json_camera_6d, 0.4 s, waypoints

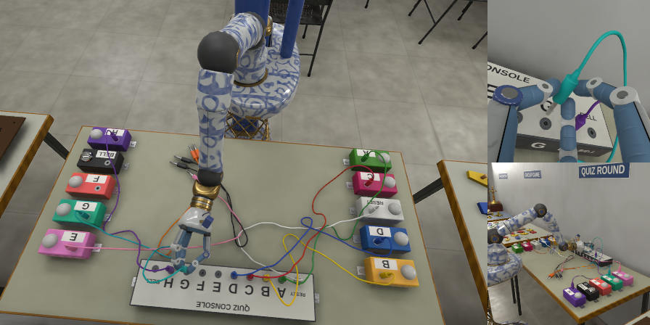R -155 265 671, -24 91 -33, -97 -22 10, 16, tips 0 -18 146, 13 7 144, -13 7 145. Base. Camera 844, 3 -49 -87
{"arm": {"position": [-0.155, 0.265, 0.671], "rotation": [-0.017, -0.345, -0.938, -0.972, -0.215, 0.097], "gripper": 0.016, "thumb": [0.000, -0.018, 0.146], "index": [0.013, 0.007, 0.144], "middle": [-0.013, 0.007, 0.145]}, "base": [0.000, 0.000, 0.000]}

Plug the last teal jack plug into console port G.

{"arm": {"position": [-0.159, 0.267, 0.677], "rotation": [-0.006, -0.353, -0.936, -0.972, -0.219, 0.089], "gripper": 0.000, "thumb": [0.000, 0.000, 0.137], "index": [0.002, -0.006, 0.136], "middle": [-0.002, -0.006, 0.137]}, "base": [0.000, 0.000, 0.000]}
